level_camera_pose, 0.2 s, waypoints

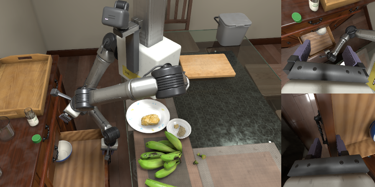R -185 1268 770, -21 98 -2, -97 -21 -12, 42. L -291 774 678, -52 75 40, 43 -17 89, 94. Base. Camera 1391, 1 71 71, 100 -1 0
R454817443479598498403479488042 L427693419448575540543483589094 B500500500

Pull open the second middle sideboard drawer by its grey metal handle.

R454816442479598498403479488042 L427694420445574539542483589094
